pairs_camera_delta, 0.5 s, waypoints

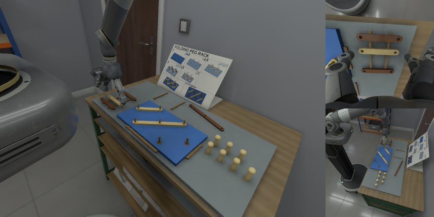R -262 -78 840, -7 82 57, -71 -44 55, 145, tips 0 -85 176, 30 123 158, 0 83 178, -30 124 157. Base. Camera 493, 6 -83 -56

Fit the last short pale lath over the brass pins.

position x=-2 y=+24 z=+17 grip=-1 thumb thumb_x=+0 thumb_y=+0 thumb_z=+0 index index_x=+0 index_y=+2 index_z=-1 middle middle_x=+0 middle_y=-1 middle_z=+0 ring ring_x=+0 ring_y=-1 ring_z=+0 | base forward=+0 left=+0 turn_left=+0.0
